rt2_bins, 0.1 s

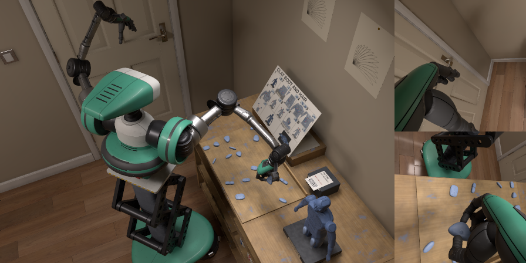R 193 -559 194, 10 -32 -94, -17 93 -33, 13, tips 17 27 107, 17 65 108, 7 45 63, -10 43 56, -22 42 51. L 431 306 629, 0 0 -100, -100 0 0, 96, tips 15 12 123, 21 -106 124, 4 -106 125, -13 -107 122, -28 -104 102. Base. Camera -758 -822 1633, 56 37 -74, 47 -88 -9

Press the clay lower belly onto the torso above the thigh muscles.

0 115 117 140 118 124 147 255 128 128 128 128 128 128 128 128 128 128 128 128 128 128 128 128 128 128 128 128 128 0 128 128 128 128 128 128 128 128 128 128 128 128 128 128 128 128 128 128
